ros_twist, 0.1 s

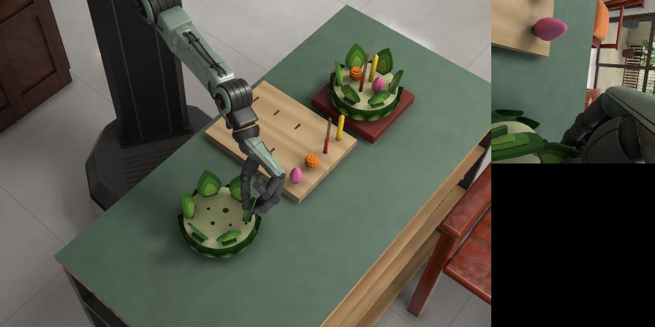R 728 151 115, 57 -49 -66, 48 85 -23, 3, tips 19 43 149, 31 64 151, 8 66 150, -14 52 67. Base. Camera 1549 -83 1480, -56 15 -81, 27 96 -1

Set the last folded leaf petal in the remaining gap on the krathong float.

twist: {linear: {x: 0.001, y: 0.001, z: -0.012}, angular: {x: 0.04, y: -0.01, z: 0.00}}
gripper: {position: 0.000}
thumb: {thumb_x: 0.000, thumb_y: 0.000, thumb_z: 0.000}
index: {index_x: 0.000, index_y: 0.000, index_z: 0.000}
middle: {middle_x: 0.000, middle_y: 0.000, middle_z: 0.000}
ring: {ring_x: 0.000, ring_y: 0.000, ring_z: 0.000}
cmd_vel: {linear: {x: 0.000, y: 0.000}, angular: {z: 0.00}}
